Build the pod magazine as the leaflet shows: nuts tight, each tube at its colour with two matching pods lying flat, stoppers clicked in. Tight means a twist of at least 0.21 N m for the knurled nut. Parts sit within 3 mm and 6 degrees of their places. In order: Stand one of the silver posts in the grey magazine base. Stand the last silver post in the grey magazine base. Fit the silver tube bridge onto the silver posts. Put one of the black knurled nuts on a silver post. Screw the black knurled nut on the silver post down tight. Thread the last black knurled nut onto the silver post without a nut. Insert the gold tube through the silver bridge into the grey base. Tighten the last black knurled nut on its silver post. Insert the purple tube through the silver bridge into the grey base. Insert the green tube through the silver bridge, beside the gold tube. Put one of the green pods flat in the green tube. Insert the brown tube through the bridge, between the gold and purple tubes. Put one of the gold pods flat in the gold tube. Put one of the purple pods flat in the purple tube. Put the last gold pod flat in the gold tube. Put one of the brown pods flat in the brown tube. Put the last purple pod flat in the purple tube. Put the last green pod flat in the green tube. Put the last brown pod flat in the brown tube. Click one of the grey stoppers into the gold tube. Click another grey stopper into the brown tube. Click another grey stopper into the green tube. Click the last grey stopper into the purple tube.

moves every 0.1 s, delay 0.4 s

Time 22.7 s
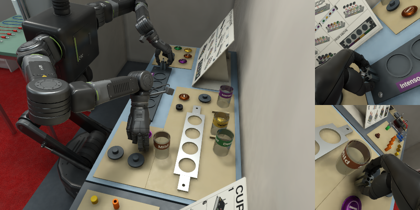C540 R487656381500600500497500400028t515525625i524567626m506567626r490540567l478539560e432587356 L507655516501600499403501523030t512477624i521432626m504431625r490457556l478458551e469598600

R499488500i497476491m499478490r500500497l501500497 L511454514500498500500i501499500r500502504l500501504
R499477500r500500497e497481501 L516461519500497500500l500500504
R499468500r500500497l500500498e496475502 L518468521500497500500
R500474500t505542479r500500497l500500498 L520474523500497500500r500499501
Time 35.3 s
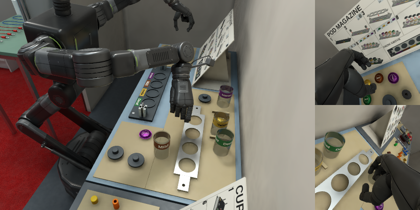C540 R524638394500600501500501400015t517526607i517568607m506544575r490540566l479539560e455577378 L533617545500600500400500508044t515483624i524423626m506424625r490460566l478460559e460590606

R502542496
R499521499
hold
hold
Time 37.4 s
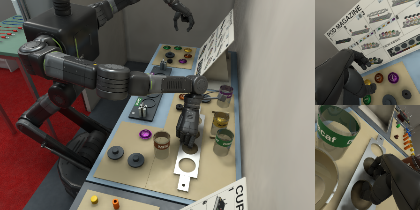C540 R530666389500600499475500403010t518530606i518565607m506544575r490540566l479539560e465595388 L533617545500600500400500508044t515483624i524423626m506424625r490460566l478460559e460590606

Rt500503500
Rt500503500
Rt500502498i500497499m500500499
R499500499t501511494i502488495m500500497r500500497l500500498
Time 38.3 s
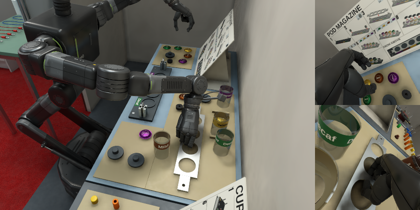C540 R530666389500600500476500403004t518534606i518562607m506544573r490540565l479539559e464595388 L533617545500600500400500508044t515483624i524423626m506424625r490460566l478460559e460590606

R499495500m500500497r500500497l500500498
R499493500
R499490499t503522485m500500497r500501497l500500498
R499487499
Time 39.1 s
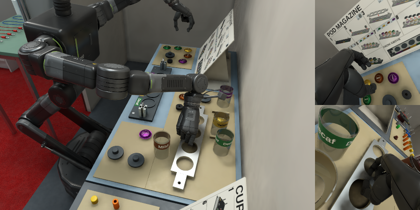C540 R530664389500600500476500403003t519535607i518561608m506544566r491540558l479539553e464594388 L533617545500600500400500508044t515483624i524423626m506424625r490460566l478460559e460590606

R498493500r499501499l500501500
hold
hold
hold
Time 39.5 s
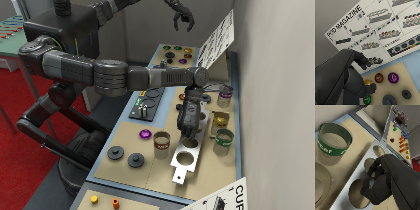C540 R530657389500600500476500403003t519535607i518561608m506545563r490541557l479540551e464591387 L533617545500600500400500508044t515483624i524423626m506424625r490460566l478460559e460590606

R499492500
R499486500
R499478500
R498474500
R498466502
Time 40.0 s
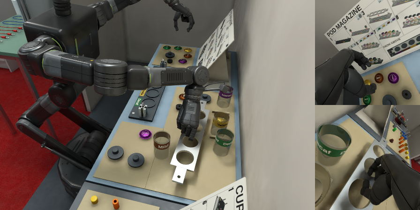C540 R530656389500600500476500403004t519535607i518561608m506545563r490542556l478541551e464590387 L533617545500600500400500508044t515483624i524423626m506424625r490460566l478460559e460590606

R497461505
R496457512e497470508
R493458521500499500500e499464514
R490466533e499466518 Le501500499
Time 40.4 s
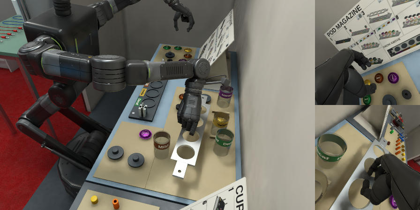C540 R530648389500600500476500403004t519535607i518561608m506545563r490542556l478541551e463586387 L533617545500600500400500508044t515483624i524423626m506424625r490460566l478460559e460590606

R486477542500499500500e500472520
R484489548501498500500e502480520
R482497549e503487519
R479502549501498500500
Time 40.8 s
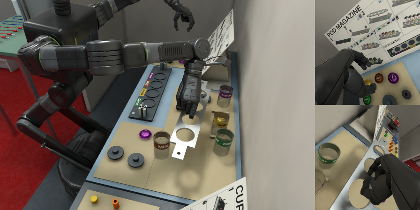C540 R528632395501600500476500403004t519535607i518561608m506545563r490542556l478541551e462575389 L533617545500600500400500508044t515483624i524423626m506424625r490460566l478460559e460590606

R478502549
R476503549501498500500
R475503549t501522485i505479485r500501499l500501499
R474504548501498499500e504490527
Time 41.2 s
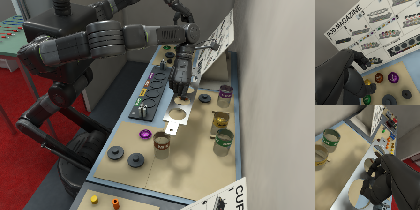C540 R522629415501600500478501402004t519535607i518561608m506545563r490542556l478541551e462566396 L533617545500600500400500508044t515483624i524423626m506424625r490460566l478460559e460590606

R474504547e503488531
R474504546e504494530
R474505546501498500500e510512524
R476507544e514528517
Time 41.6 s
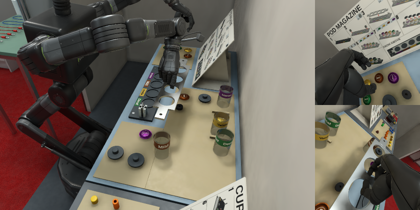C540 R513631435501600501481501402004t519535607i518561608m506545563r490542556l478542551e464565404 L533617545500600500400500508044t515483624i524423626m506424625r490460566l478460559e460590606

R477509541501498500500e515536517 Le500500499
R481511534e512532517
R484512526e508523517
R489513517
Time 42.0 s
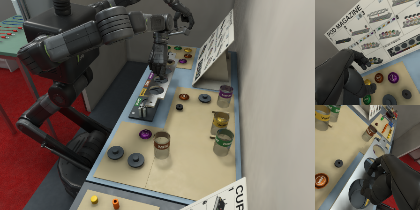C540 R503634455502600502483502401004t519535607i518561608m506545563r490543556l478542550e466564414 L533617545500600500400500508044t515483624i524423626m506424625r490460566l478460559e460590606

R492512511
R495511507501499500500
R496507504
R498503502
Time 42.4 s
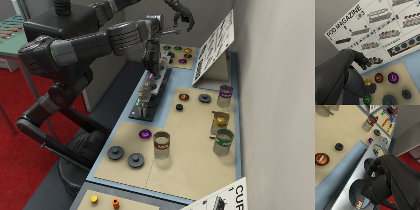C540 R496639468502600502484502401004t519535607i518561608m506545563r490543556l478542550e471576421 L533617545500600500400500508044t515483624i524423626m506424625r490460566l478460559e461590606

hold
hold
hold
hold
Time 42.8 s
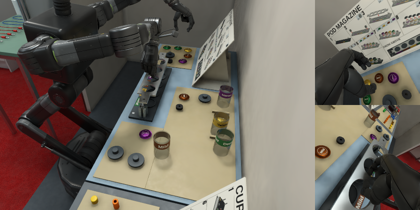C540 R495643471502600503485503401004t519535607i518561608m506545563r490543556l478542550e472579424 L533617545500600500400500508044t515483624i524423626m506424625r490460566l478460559e460590606

R498500499500501499500
R498502499500503498500
hold
Rt500522485
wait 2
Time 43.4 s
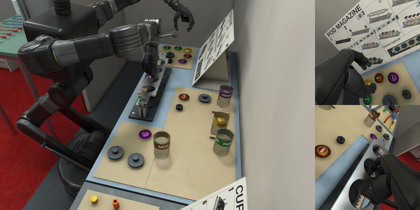C540 R495644471502600503485503401004t519535607i518561608m506545563r490543556l478542550e472579424 L533617545500600500400500508044t515483624i524423626m506424625r490460566l478460559e461590606

hold
R499498500500501499500
R499498500500503499500
R499498500499504499500
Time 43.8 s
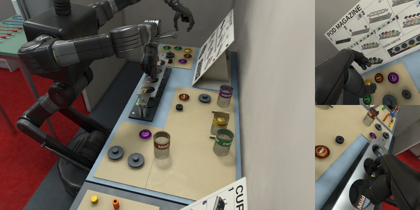C540 R495645471504600503482503402004t518535607i518562608m506545563r490543556l478542550e472580424 L533617545500600500400500508044t515483624i524423626m506424625r490460566l478460559e461590606

R499498500499503500500
R499498499499502500500i505478483
R498498499500501500500
hold
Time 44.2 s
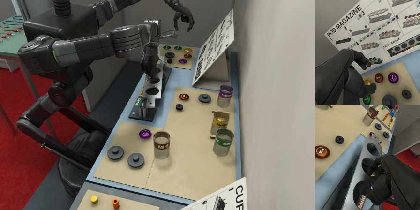C540 R495645471504600503481503402003t516535606i518562608m506545563r490543556l478542550e472580424 L533617545500600500400500508044t515483624i524423626m506424625r490460566l478460559e461590606

hold
hold
R499497500498500499500
R499497501497500499500
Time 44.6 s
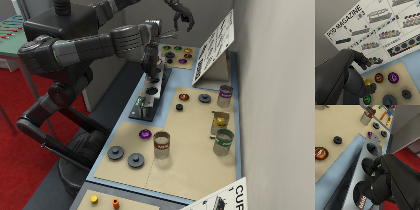C540 R495645471505600501478502403003t516535606i518562608m506545563r490543556l478542550e473580425 L533617545500600500400500508044t515483624i524423626m506424625r490460566l478460559e461590606

R499498501496500499500
R499498501496502500500
R500498499497508500500
R500498497499514500500t504521486e500500507
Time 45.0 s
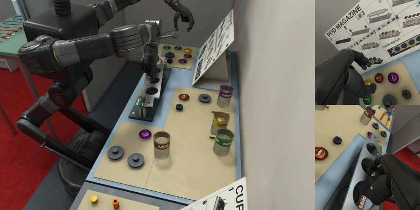C540 R495645471505600500478501403003t516535606i518562608m506545563r490543556l478542550e473580425 L533617545500600500400500508044t515483624i524423626m506424625r490460566l478460559e461590606

R499498497500511500500
hold
hold
hold
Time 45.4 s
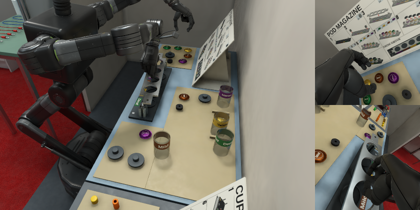C540 R495645471505600495471497404003t516535606i518562608m506545563r490543556l478542550e473580429 L533617545500600500400500508044t515483624i524423626m506424625r490460566l478460559e461590606

hold
R499498499
hold
R499498499501499500500
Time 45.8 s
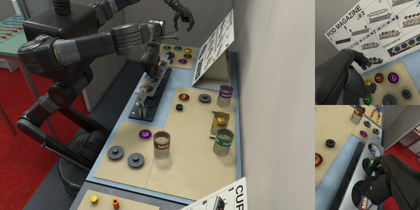C540 R495645471504600495464497407004t517535607i519562608m506545563r490543556l478542550e472580429 L533617545500600500400500508044t515483624i524423626m506424625r490460566l478460559e460590606

R499498499502497500500
R498498499502496500500
hold
R499497499501499500500
hold
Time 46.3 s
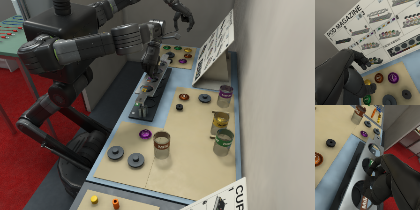C540 R495645471504600496465497406004t517535607i519562608m506545563r490543556l478542550e472580429 L533617545500600500400500508044t515483624i524423626m506424625r490460566l478460559e460590606

R499498499
hold
hold
hold
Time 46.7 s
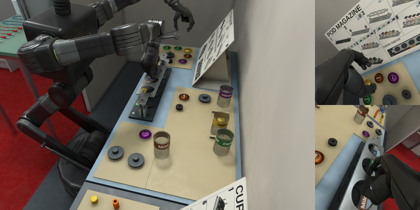C540 R495645471504600497468499405004t517535607i519562608m506545563r490543556l478542550e472580428 L533617545500600500400500508044t515483624i524423626m506424625r490460566l478460559e460590606

R499499500
R499500499e501506499
R499501499e502509501
R499502499
R499502499
R497503500500499499500
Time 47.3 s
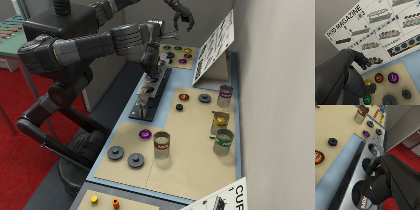C540 R495645471504600498468499405004t517535607i519562608m506545563r490543556l478542550e472580428 L533617545500600500400500508044t515483624i524423626m506424625r490460566l478460559e460590606

R498503500
R498502500
R499502499
R499501499499500500500
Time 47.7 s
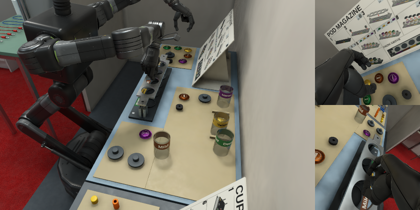C540 R495647471504600498468499405004t517535607i519562608m506545563r490543556l478542550e473583427 L533617545500600500400500508044t515483624i524423626m506424625r490460566l478460559e460590606

R499500499
hold
hold
hold
